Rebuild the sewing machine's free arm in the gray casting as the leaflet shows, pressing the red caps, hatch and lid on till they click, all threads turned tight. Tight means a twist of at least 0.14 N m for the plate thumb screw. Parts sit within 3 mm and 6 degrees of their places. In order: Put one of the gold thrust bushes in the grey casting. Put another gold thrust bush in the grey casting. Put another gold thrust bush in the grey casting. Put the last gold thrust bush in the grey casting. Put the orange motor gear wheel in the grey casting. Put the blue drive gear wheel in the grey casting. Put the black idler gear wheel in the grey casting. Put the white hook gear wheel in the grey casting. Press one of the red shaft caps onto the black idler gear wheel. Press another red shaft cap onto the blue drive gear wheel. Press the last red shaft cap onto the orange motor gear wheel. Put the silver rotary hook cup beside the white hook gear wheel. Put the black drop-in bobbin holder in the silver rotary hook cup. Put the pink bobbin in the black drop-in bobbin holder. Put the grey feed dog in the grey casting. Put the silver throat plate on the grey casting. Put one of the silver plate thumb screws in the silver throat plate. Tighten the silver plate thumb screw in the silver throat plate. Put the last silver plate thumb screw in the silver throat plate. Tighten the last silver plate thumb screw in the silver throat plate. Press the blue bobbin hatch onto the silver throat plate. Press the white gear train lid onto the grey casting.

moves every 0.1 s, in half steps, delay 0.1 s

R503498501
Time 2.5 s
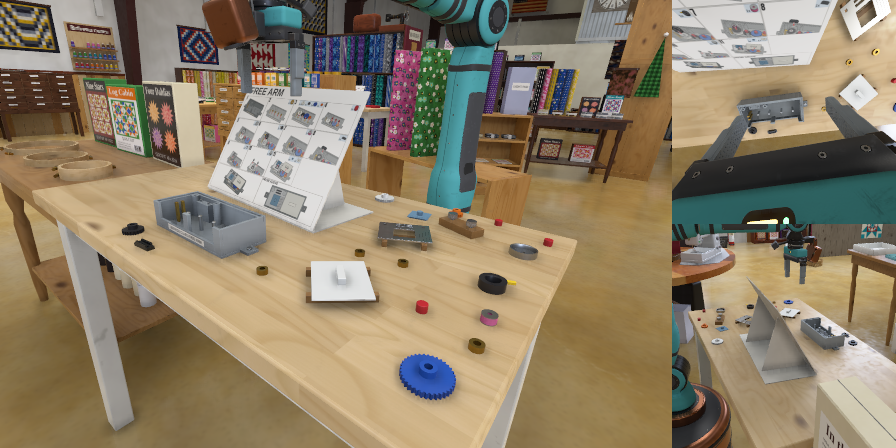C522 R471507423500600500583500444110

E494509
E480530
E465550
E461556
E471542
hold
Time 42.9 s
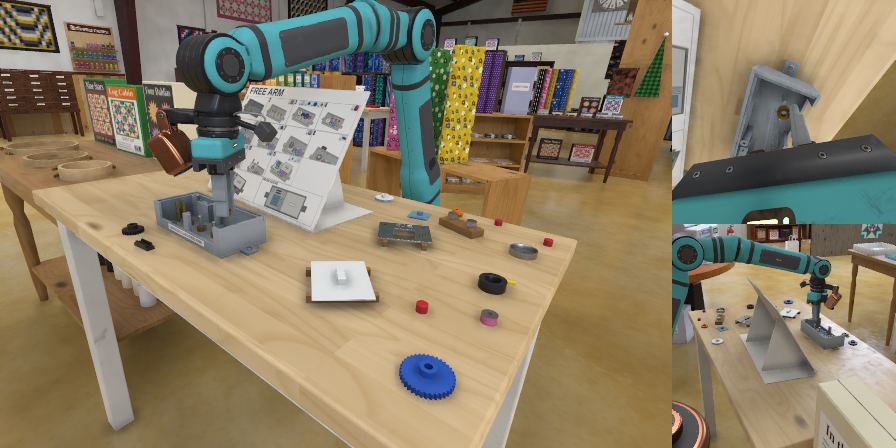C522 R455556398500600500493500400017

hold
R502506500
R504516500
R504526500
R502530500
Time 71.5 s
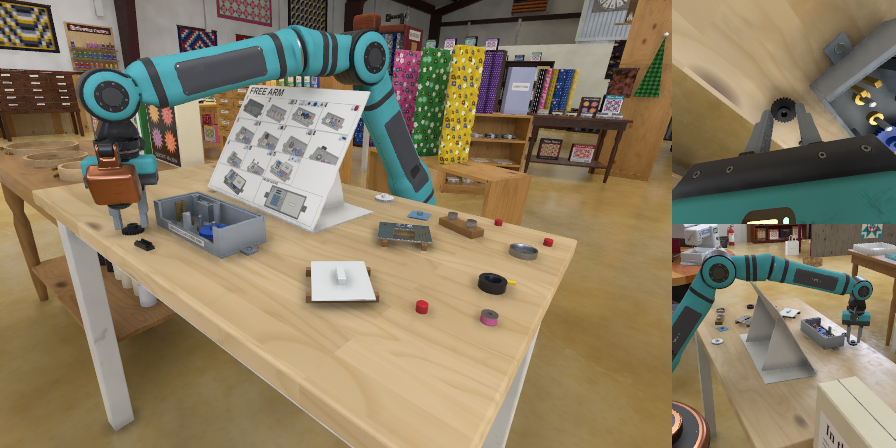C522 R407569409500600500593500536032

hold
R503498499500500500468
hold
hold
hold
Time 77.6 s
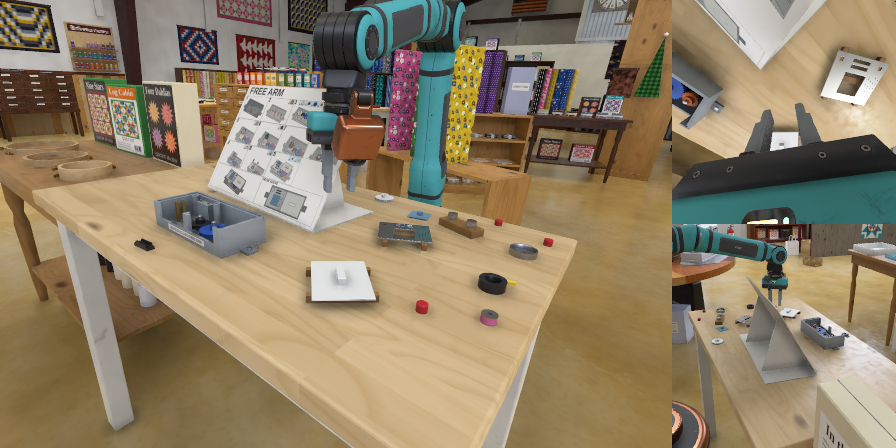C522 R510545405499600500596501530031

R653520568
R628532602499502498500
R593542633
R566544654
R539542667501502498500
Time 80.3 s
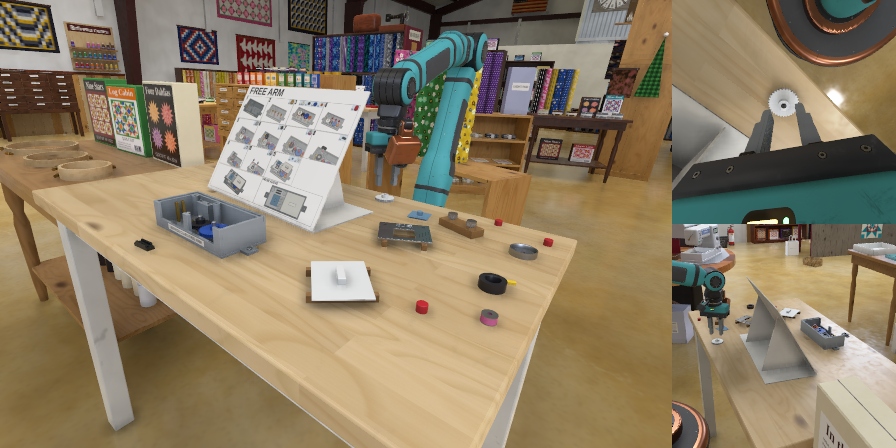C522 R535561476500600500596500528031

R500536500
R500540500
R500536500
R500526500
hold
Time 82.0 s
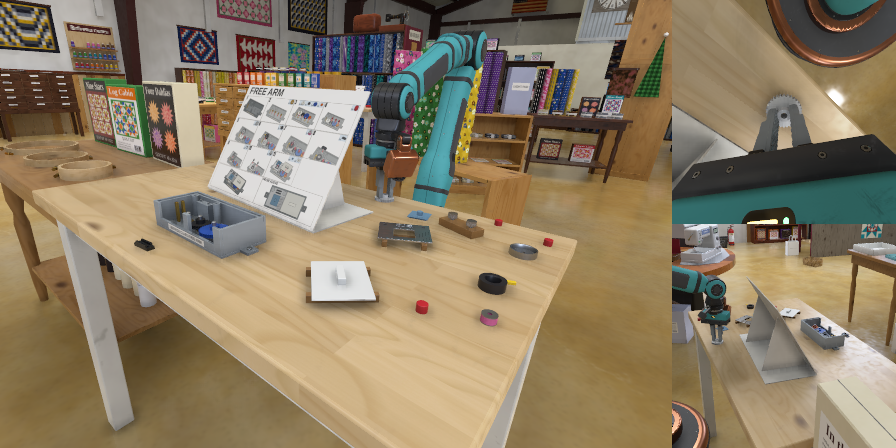C522 R534569475500600500596500527017

R508426457
R515412417
R521412373
R524418347
R524428332
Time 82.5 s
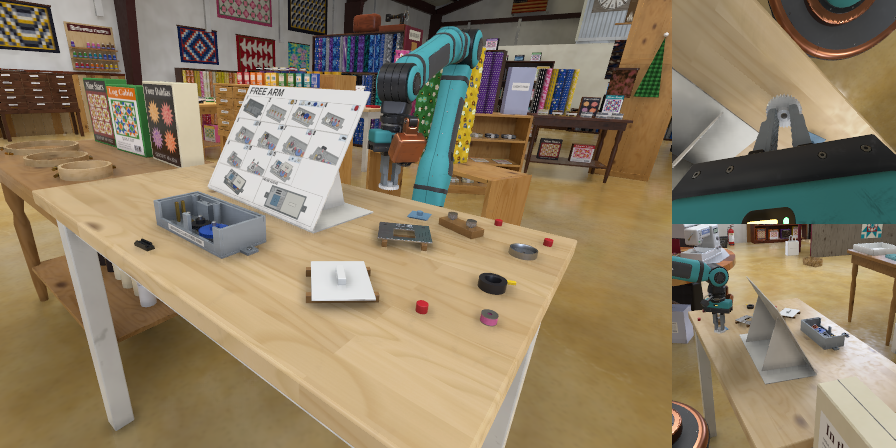C522 R536556463500600500596500527017

R522432325
R512436323
R498438323
R468440331
R434444342
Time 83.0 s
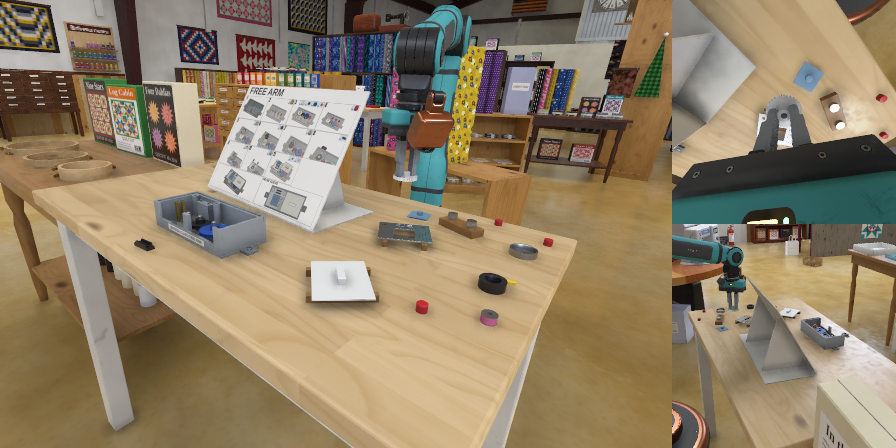C522 R538543431500600500596500527017

R395456371
R362470401
R335488435
R319504464
R313516487
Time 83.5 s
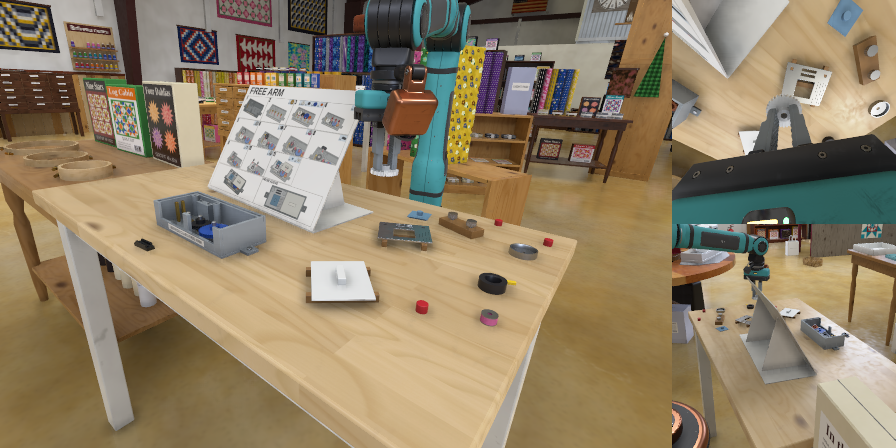C522 R517537409501600500596499527017

R310526503
R311532514
R313538522
R314540527
R315544531
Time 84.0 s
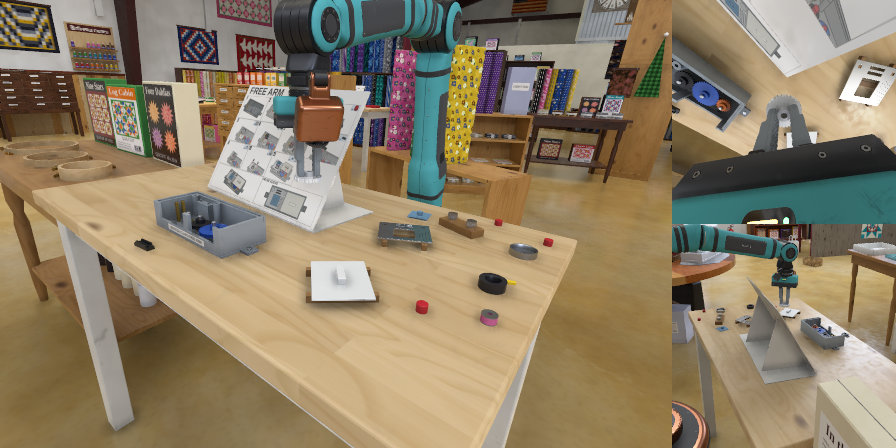C522 R486541409501600500596499527017

R314544533
R316546534
R318544534
R327542533
R353536529
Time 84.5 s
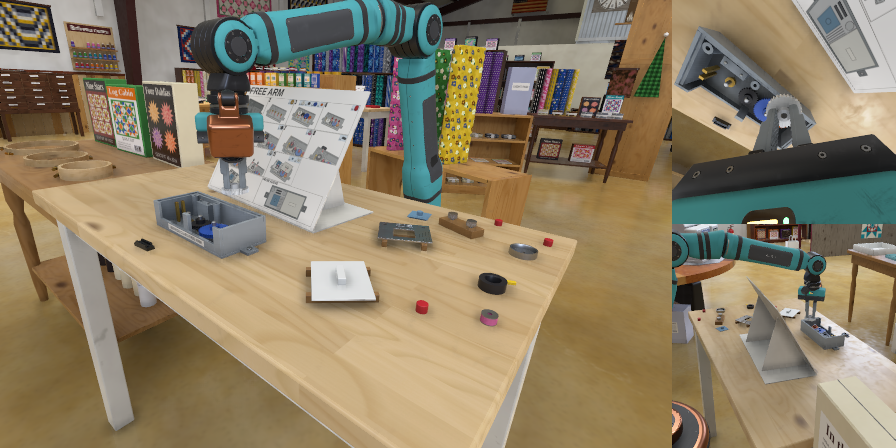C522 R452549414501600500596499527017

R385528524
R429518517
hold
R486502504
hold
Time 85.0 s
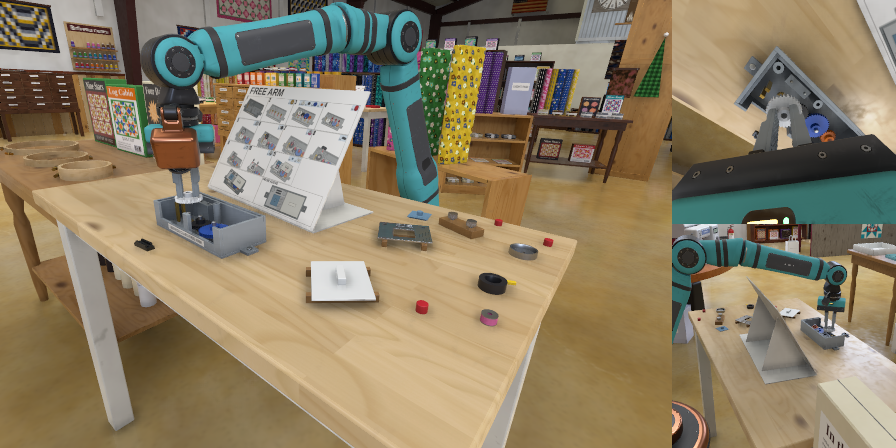C522 R431555418501600500596499527017

hold
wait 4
R504494499
hold
hold
R504508501
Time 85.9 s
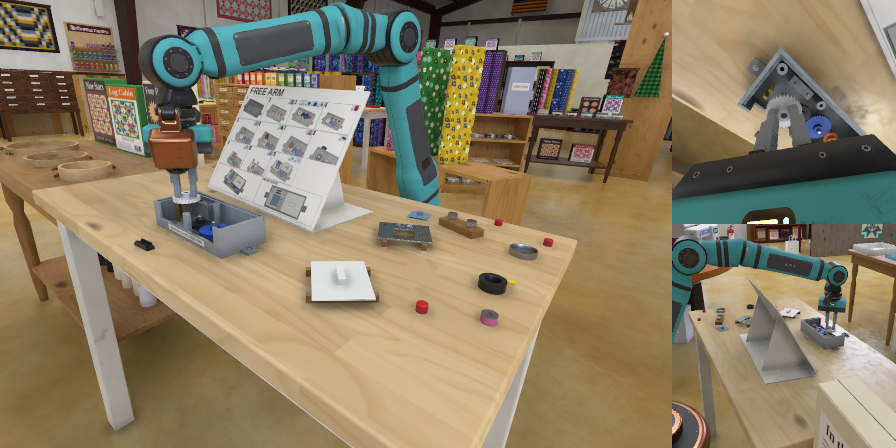C522 R430555418501600500596500527017

R504520501
R504530501
R504532501
R502530501
R502528501
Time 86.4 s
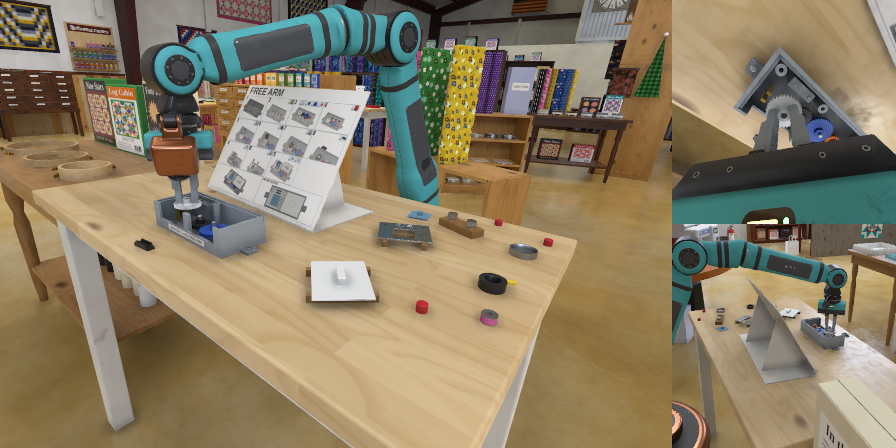C522 R431559418501600500596500527017

R502528501
R502528501
R504526501
R504520501
R504512501
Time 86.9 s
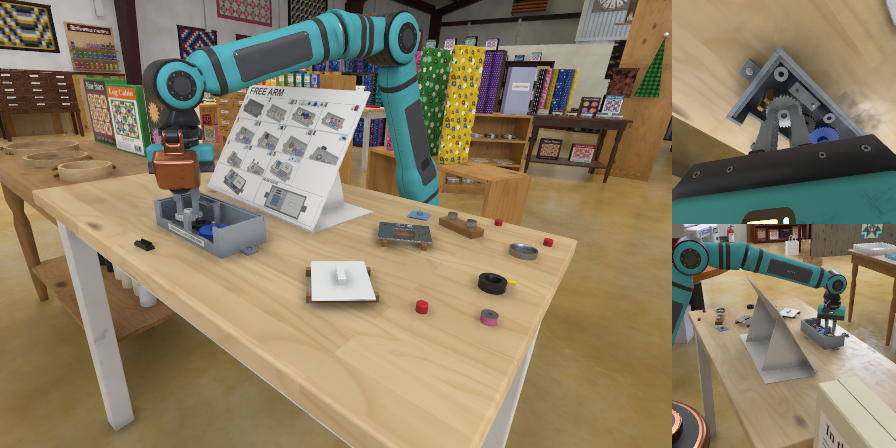C522 R430565418500600500596500527017

hold
hold
hold
R502500501500500500510
R502500501500500500508
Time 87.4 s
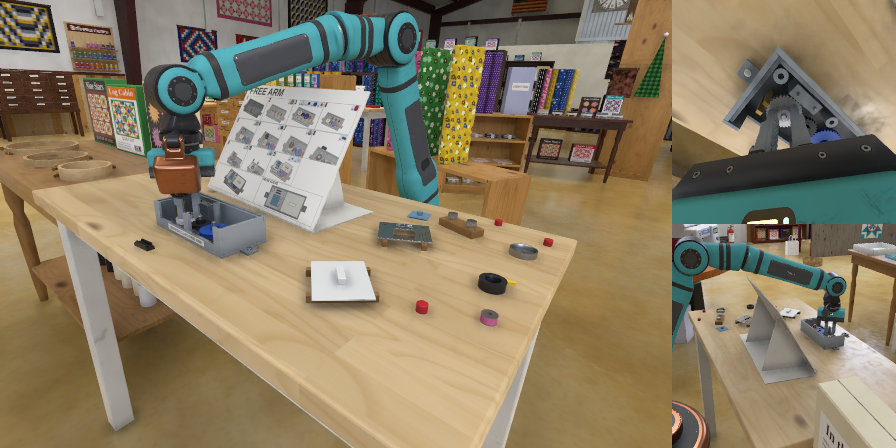C522 R430566418500600500596500527017

hold
hold
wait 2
R502476499
R507454498
R530426483
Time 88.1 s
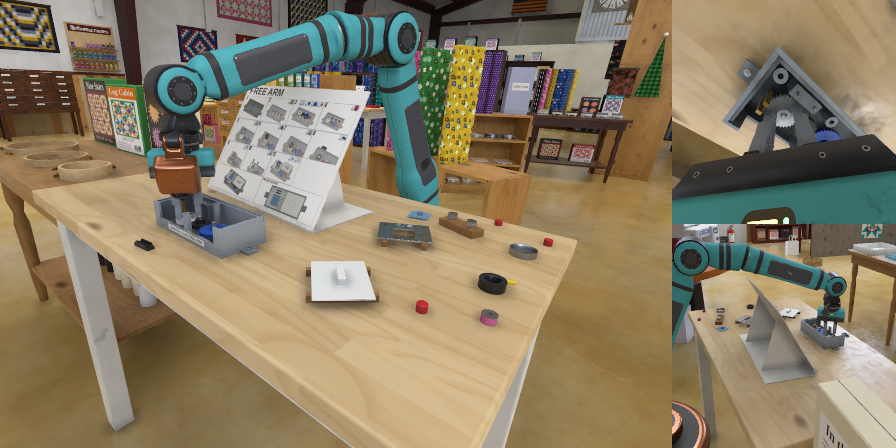C522 R430565418500600500596500527025

R560414465
R596430440
R625454419
R644478407
R654492402500500500505
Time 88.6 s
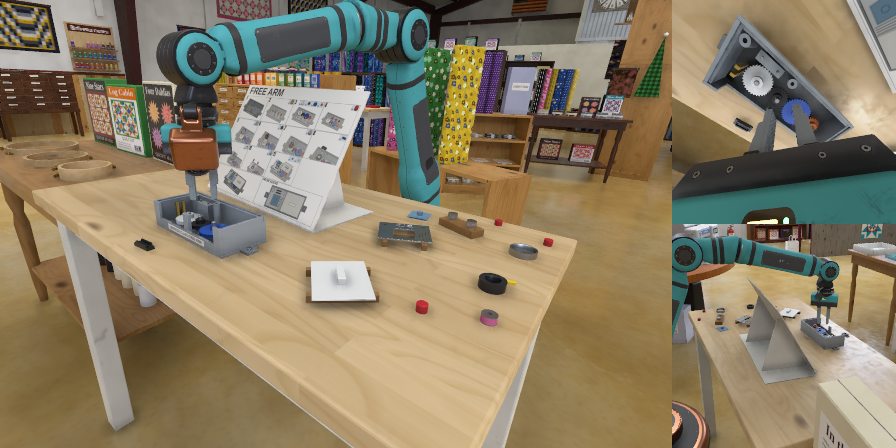C522 R444553409500600500596500527025

R657494401
R659496401
R657498401
R657498400
R656496400
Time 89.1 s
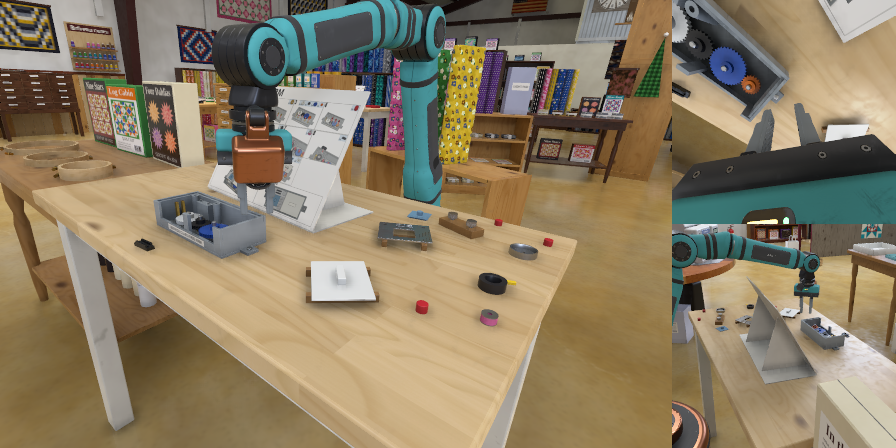C522 R472553390500600500596500527030

R659496399
R659496399
R657498398
R657498400
R654500402
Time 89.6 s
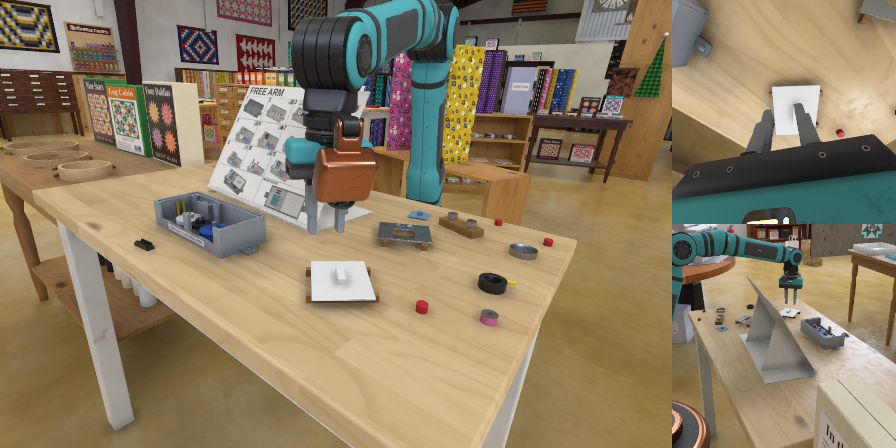C522 R504552369499600500596501527030

R651512405
R639526412
R606546434
R568556457
R533544480
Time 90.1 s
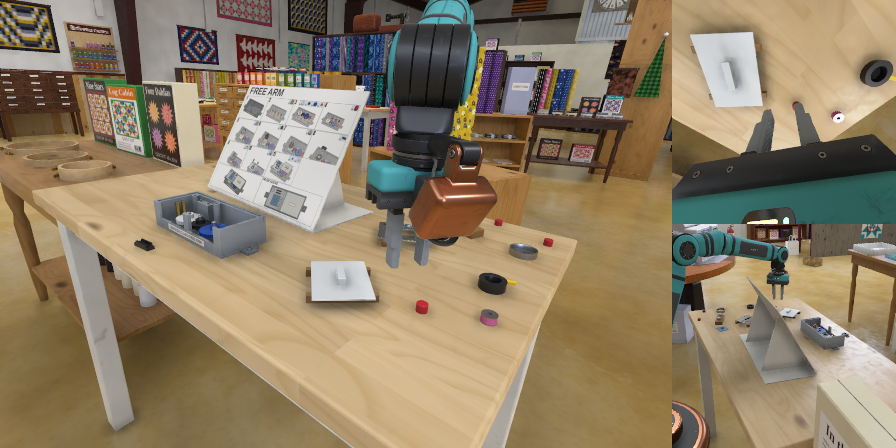C522 R528558354499600500596501527030

R512526493
hold
hold
hold
hold
hold
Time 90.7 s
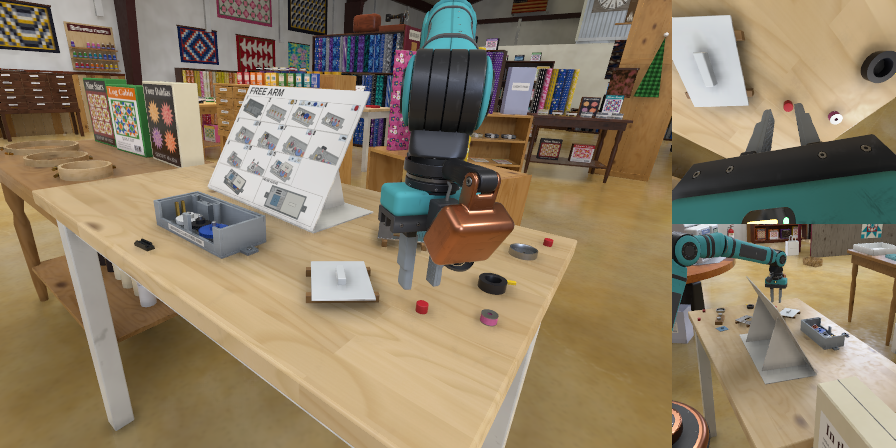C522 R530562353500600500596500527030

hold
R497498503
hold
hold
R497496503
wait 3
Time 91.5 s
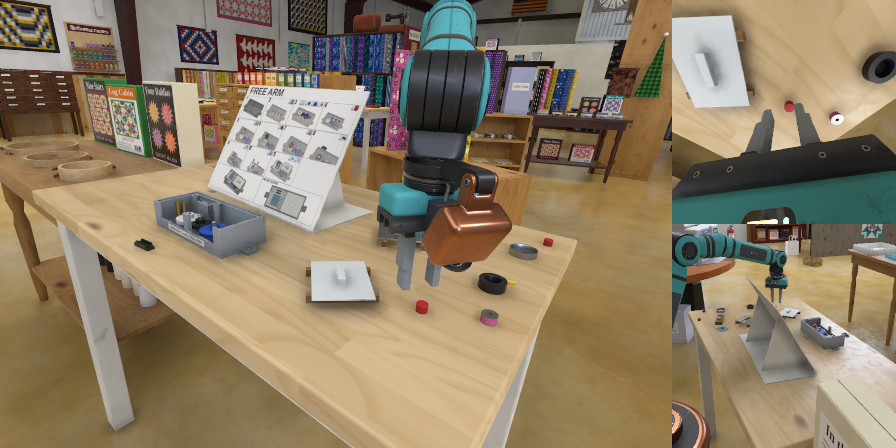C522 R529562353500600500596500527030

R509508498
R516516494
R517524492
R510526494
R504528499
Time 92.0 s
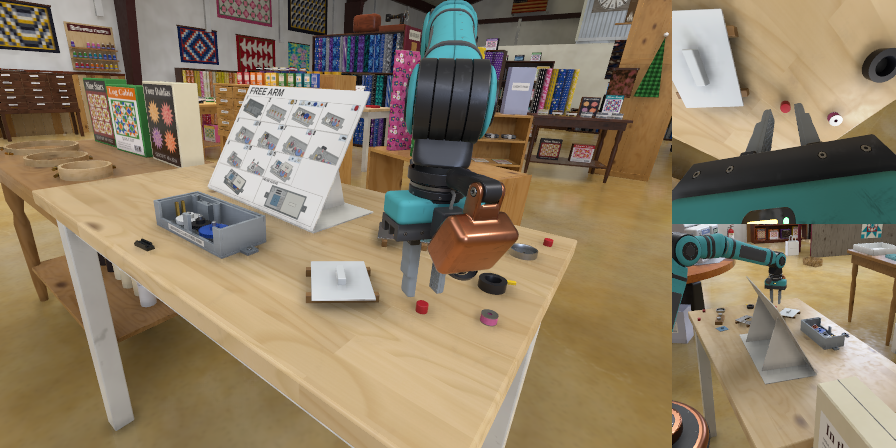C522 R531565352500600500596500527030

R499528502
R501524504
R499520502
hold
R499504502
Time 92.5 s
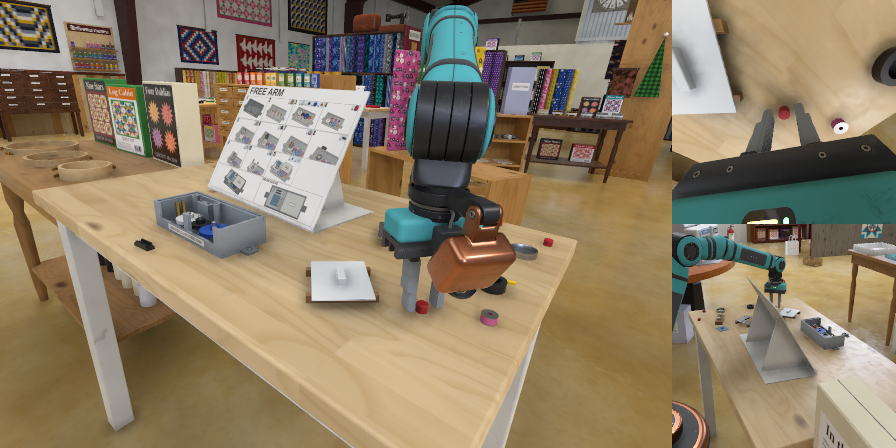C522 R532570352500600500596500527030

hold
R499498504500500500470
hold
R499498502
hold
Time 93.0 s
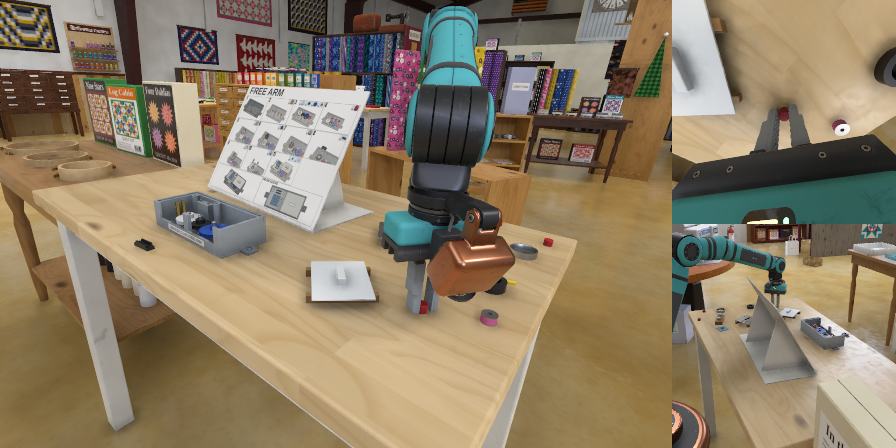C522 R532570352500600500596500527015

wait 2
R499478502
R497454503
R487418511
R469392522
R433402546
R401426566
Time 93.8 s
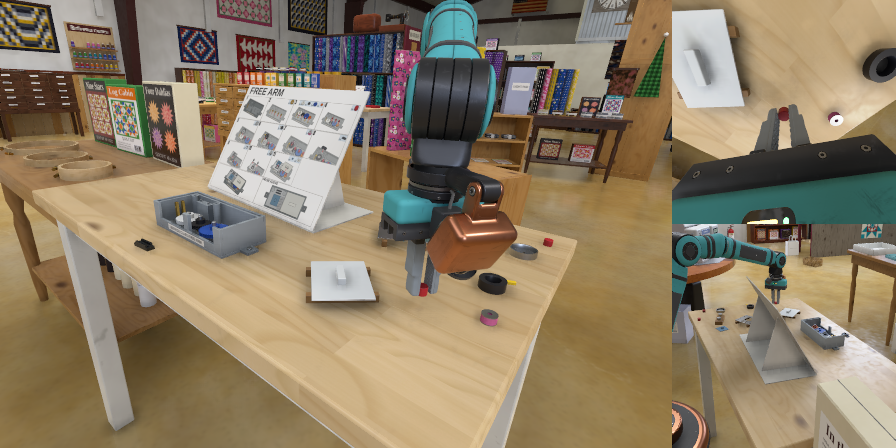C522 R530562353500600500596500527015

R375460583
R360478592
R355490595
R355496597
R353496596
